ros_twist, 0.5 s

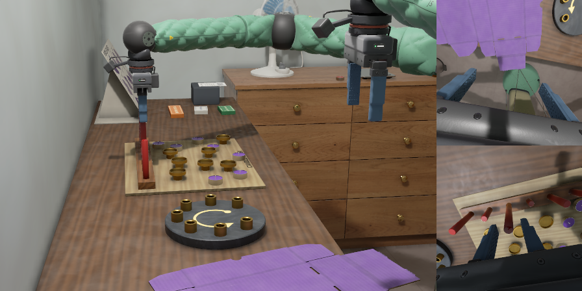R 920 -329 166, 0 0 -100, 8 -100 0, 40. L 518 293 324, 0 0 -100, 0 -100 0, 110. Base. Camera 843 1270 548, -8 -96 -28, -100 8 0

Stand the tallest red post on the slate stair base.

right_twist: {linear: {x: -0.002, y: 0.001, z: -0.011}, angular: {x: 0.00, y: 0.00, z: 0.00}}
right_gripper: {position: 0.007}
left_twist: {linear: {x: 0.000, y: 0.000, z: 0.000}, angular: {x: 0.00, y: 0.00, z: 0.00}}
left_gripper: {position: 0.110}
cmd_vel: {linear: {x: 0.000, y: 0.000}, angular: {z: 0.000}}
